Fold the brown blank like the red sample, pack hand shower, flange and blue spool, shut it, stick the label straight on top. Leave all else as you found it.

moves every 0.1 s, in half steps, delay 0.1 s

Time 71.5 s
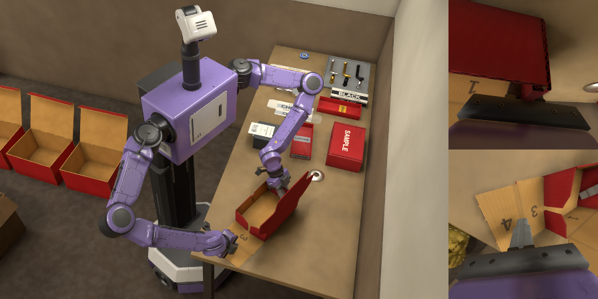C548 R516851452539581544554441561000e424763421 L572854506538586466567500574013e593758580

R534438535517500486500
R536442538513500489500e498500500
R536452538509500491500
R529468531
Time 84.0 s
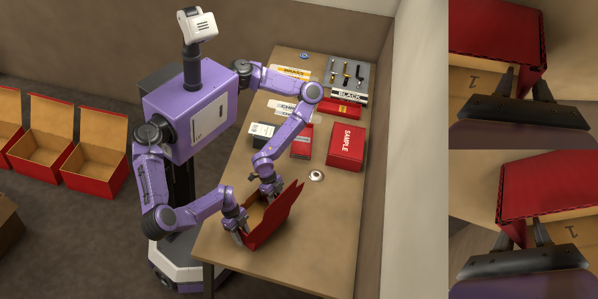C548 R525849456537586465569500573040e454764422 L564849496537586465569500572040e591760569

R473376509516500516500e462422484 L501386546516500516500
R477408506511500513500e469444489 L526412578516496516500e510438612
L552446611511492513500e496460653
R496486502502500504500 L575476637509490511500e476486692
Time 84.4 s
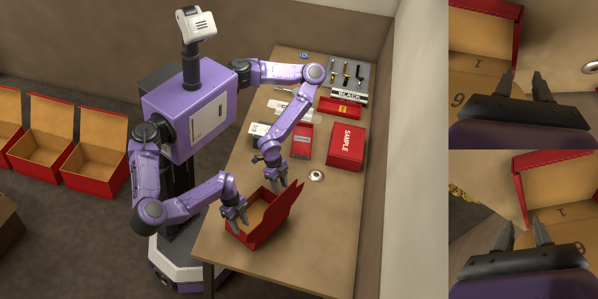C548 R521831457531591472569499572040e448752419 L565832505529592472568500573040e593747580

L584490650507490509500e447504707
R500500502 L586496654509488509500e421520709
L587500656509488507500
L583500658509488507500
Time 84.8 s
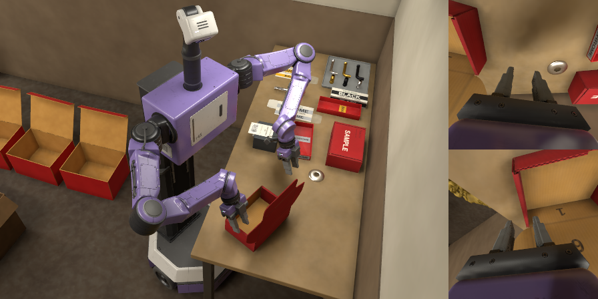C548 R521830457530591472569500572040e447751419 L580829529526594478564501577040e587747613

L579500659509490507500
L567500662507488509500
L555502665507488509500
L540502671507488509500
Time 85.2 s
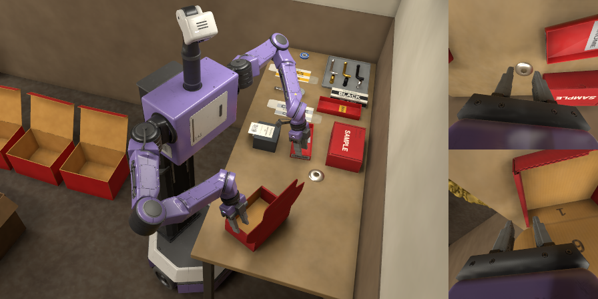C548 R521830457530591472569500572040e447751419 L593829556522596483559501581040e563754641

L526502674507490509500
L512500678507490509500
L505502680507488509500
L499502683507488509500
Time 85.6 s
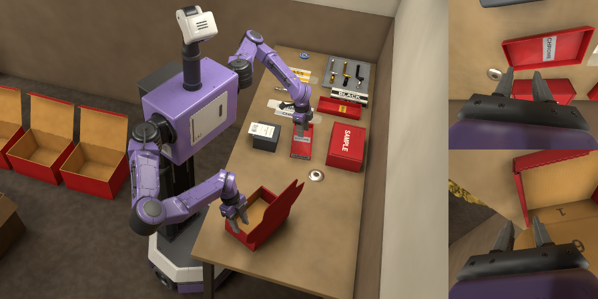C548 R521830457530591472569500572040e447751419 L597829584518598487554501584040e537757653

L495502684507488511500e398474509
L495502684507490511500e428454503
L495500682507490511500e450438503
Re500502500 L496500679507488509500e472432501
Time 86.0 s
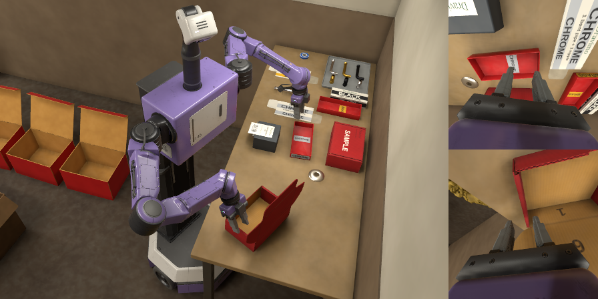C548 R521830457530591472569500572040e447751419 L596829615512599492549501587040e518754655

L496500679505488510500e484448500
L498498679505488510500e492472499
L496500679505490510500e500496500
L496502677507490509500e510508501
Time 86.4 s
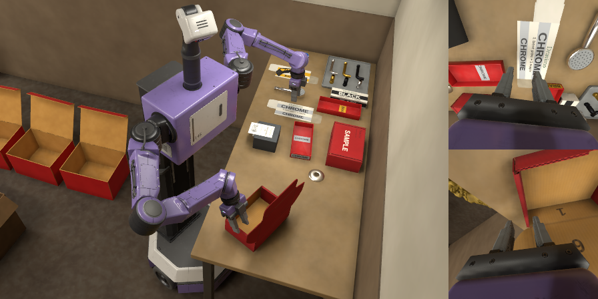C548 R521830457530591472569500572040e447751419 L596829645507600495542501591040e514744655

L496500677507490509500e522512502
L496500677507490509500e537516504
L495500667507490509500e546524501
L498500619505492506500e538514500
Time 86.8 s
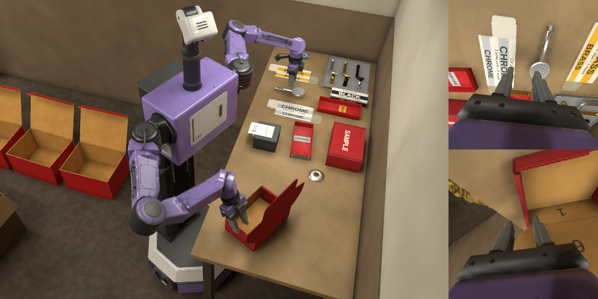C548 R521830457530591472569500572040e447752419 L596829676502600498537501593040e517746655

L498500561e520510500
L500500518
hold
hold
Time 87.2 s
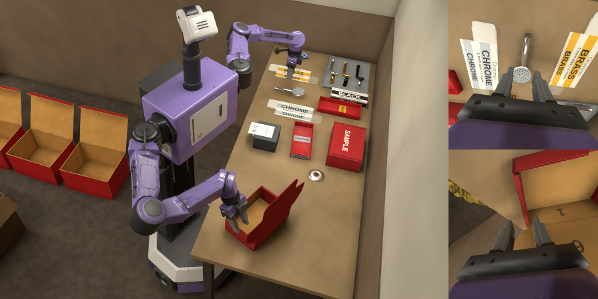C548 R521830457530591472569500572040e447752419 L595829687500600499535501594040e522749655

hold
hold
R500500502
L500502502
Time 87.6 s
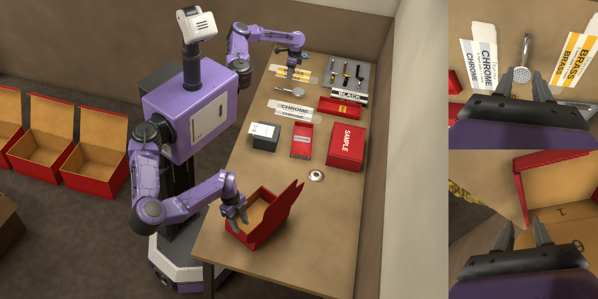C548 R521830457530591472569500572040e447752419 L595829687500600500535500594040e522749655

hold
hold
hold
L502546500500498500510
L502592500500496500500
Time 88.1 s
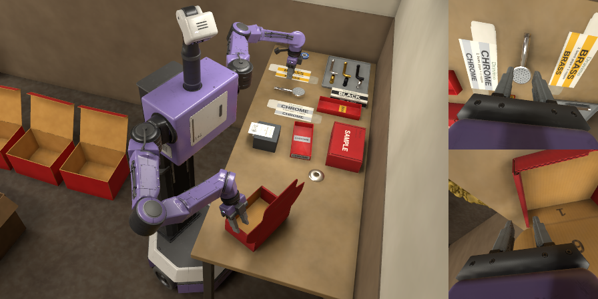C548 R521830457530591472569500572040e447752419 L595829687500600500535500594040e522749655

L504632502e537562492
L506634501500496500500e539568488
L504608502502496500500
R500500500 L502572500
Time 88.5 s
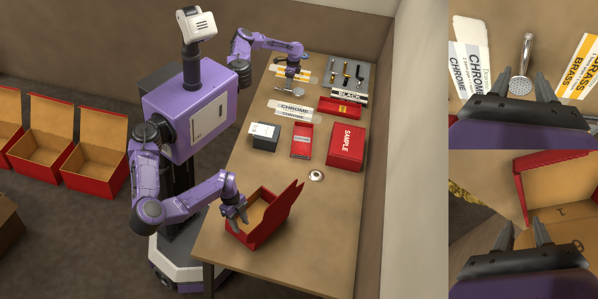C548 R521830457530591472569500572040e447752419 L596847688500600500533501595050e528757654

L500536500
hold
hold
hold
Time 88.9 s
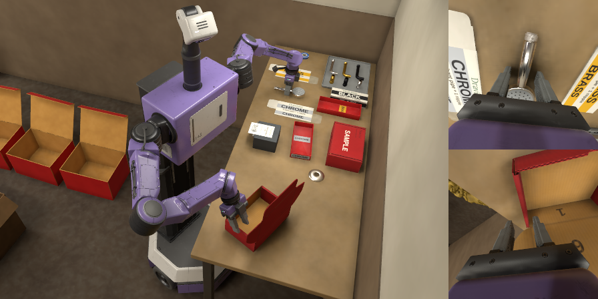C548 R521830457530591472569500572040e447752419 L596857688500600501531500595050e531762653

hold
hold
L498498498
L498496498
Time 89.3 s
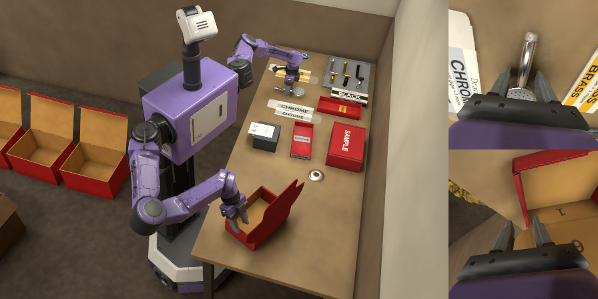C548 R521830457530591472569500572040e447752419 L596857688500600501531499595050e531762653

hold
hold
hold
R461500456 L500500500500500500460
R427500421 L500500500500500500460
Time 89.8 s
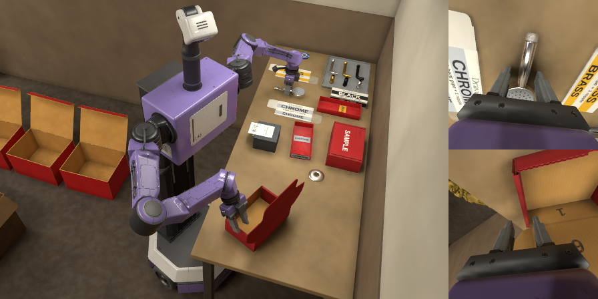C548 R521830457530591472569500572040e447752419 L596856688500600501531499595050e530762653

R427500421 L498500500500500500460
R455498454 L496496498
L500492500
L504482500498500500500
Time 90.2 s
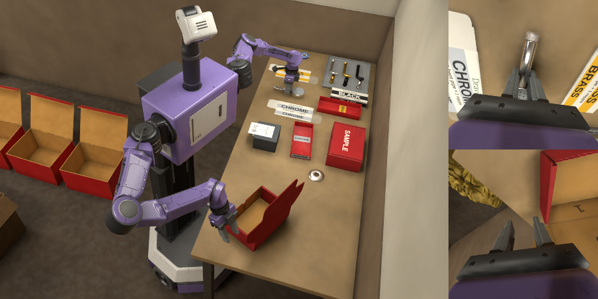C548 R511830447530591473569499573040e429750419 L595856688500600501531499595021e531762653

L504446502
L500406500e469452509
L497378494e461444510
L494376483500502500500e459446508
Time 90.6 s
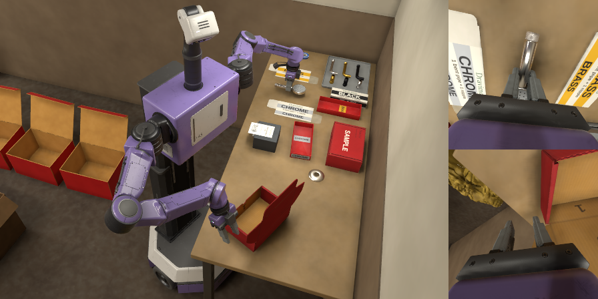C548 R512830447529591472569500572040e429750419 L596849688500600500531500595021e528757654

L493402450500512500500
L491432412500526500500
L487464373498538500500
L480482345498542500500e458472498
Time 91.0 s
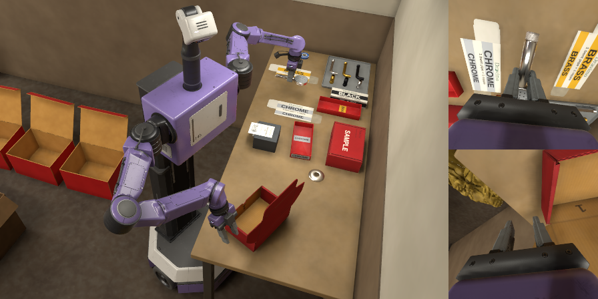C548 R511830446530591472569500572040e429750419 L595831681500600501537499593021e520748655

Re498506500 L477494332498546500500e464480498
L478498325498546500500e474486497
Re498508500 L478502327498548500500e492490499
L480500325498546500500e510492499
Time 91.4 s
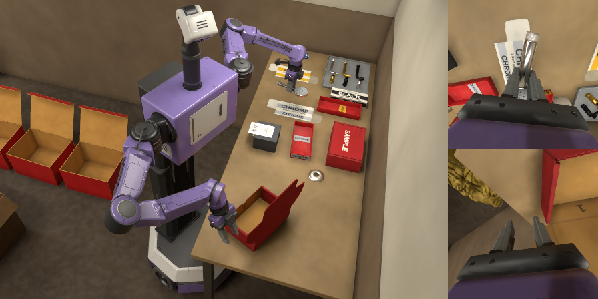C548 R511830446529591472569500572040e429751419 L592829655500600501559499581021e514743655

L478498327498546500500e522492502
L478500325498546500500e542498502
L476498328498546500500e557500502
L478500327498546500500e576508500
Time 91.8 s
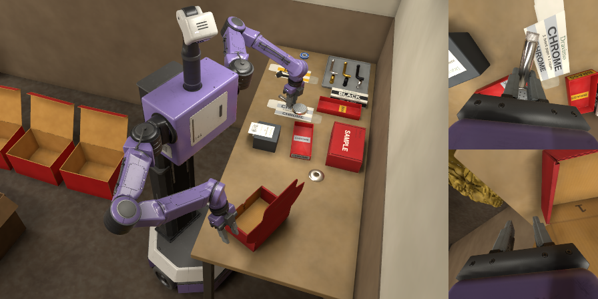C548 R511830446530591472569500572040e429750419 L588829626500600501579499562021e516742655

L478498327498546500500
L478498327498548500500
L478498329500548500500
L478498329498546500500
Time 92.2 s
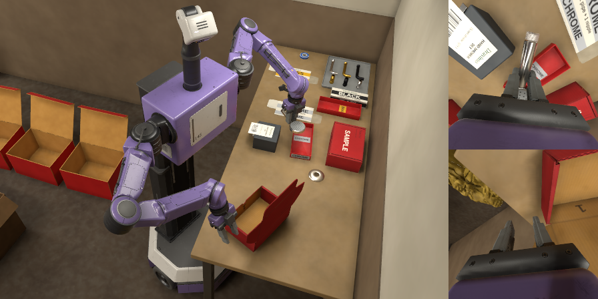C548 R511830446530591472569500572040e429750419 L585829597500600500592500538021e532743654

L474498330498546500500
L469496332498546500500
L459496335498546500500
L449498340498546500500
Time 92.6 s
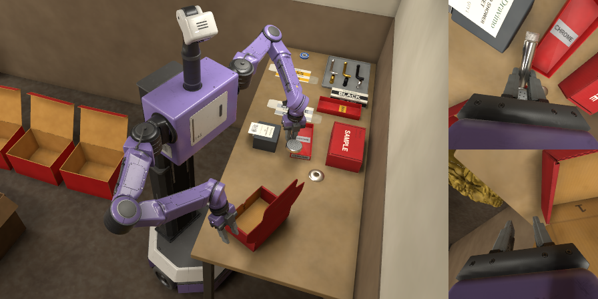C548 R511830446530591472569500572040e429750419 L580829568500600500599500512021e559747645

L438498344498546500500
L428498347498546500500
L420498349498546500500
L414498352498546500500e576516317
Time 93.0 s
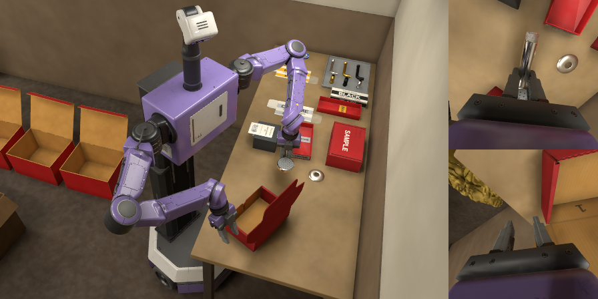C548 R511830446529591472569500572040e429750419 L571829541500600500599500485021e582752621

L410498352498546500500e553518312
L408498353498546500500e528522308
L408498353498546500500e506518310
L410498352498546500500e485520317
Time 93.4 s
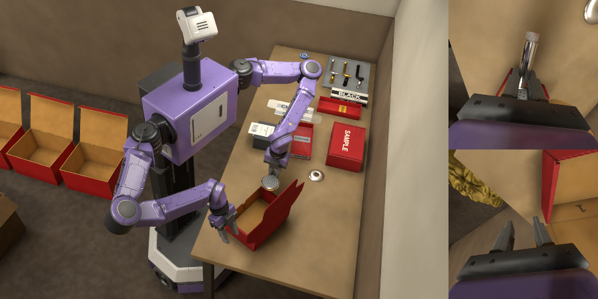C548 R511830446529591472569500572040e429750419 L556829517500600500591500459021e593754589

L410498352498546500500e468516326
L415500362498544502500e454518344
L439498400498530502500e461512393
L468498447498516500500
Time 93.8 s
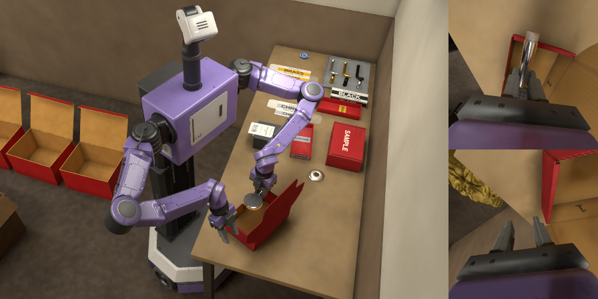C548 R511830446529591472569500572040e429750419 L540829492500600501577500436021e589757558

hold
hold
hold
hold
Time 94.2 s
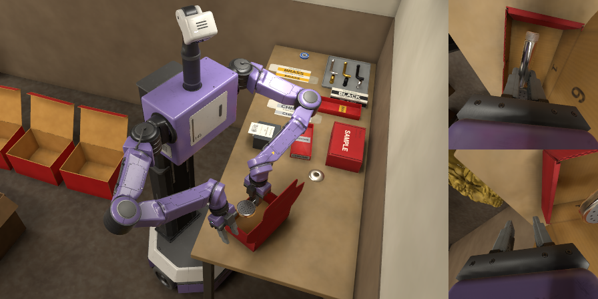C548 R511830446530591472569500572040e429750419 L536829486500600500572500431021e586758552

hold
R498500498
R498500498 L502500500
hold
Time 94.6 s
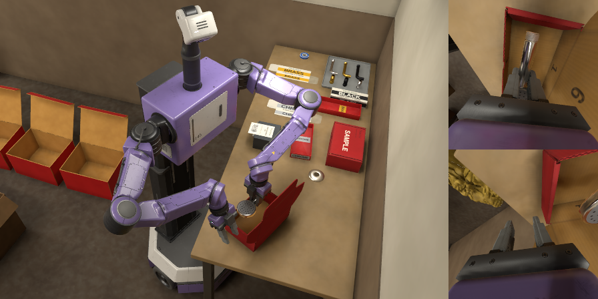C548 R511830446530591472569500572040e429750419 L536829485500600500572500431021e586758552

hold
hold
L500534500
R500500500 L500566500e492540499
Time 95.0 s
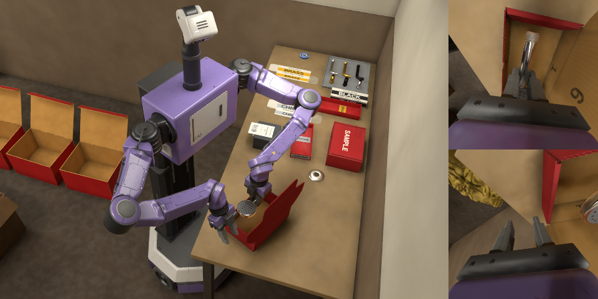C548 R511830446530591472569500572040e428750419 L536829485500600500572500431021e586758552

L498596502e486560499
L498600502
L498596502
L500588502e484548502
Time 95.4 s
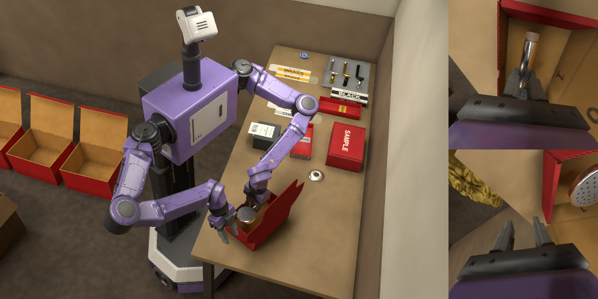C548 R511830446530591472569500572040e428750419 L536842485500600500572500431021e584766551

L500566502
L500544502
L500522500500498502500
hold
